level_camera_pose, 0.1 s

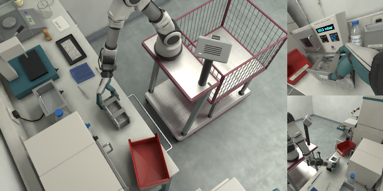R -230 1290 602, 46 63 -63, -81 0 -59, 71, tips 14 6 124, 20 92 125, 4 93 125, -13 103 123. Camera 1406, -4 89 44, 100 5 0
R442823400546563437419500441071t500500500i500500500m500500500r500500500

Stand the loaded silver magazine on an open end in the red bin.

R442822401546563437419500441057t503533495i500480500m501487499r500499500
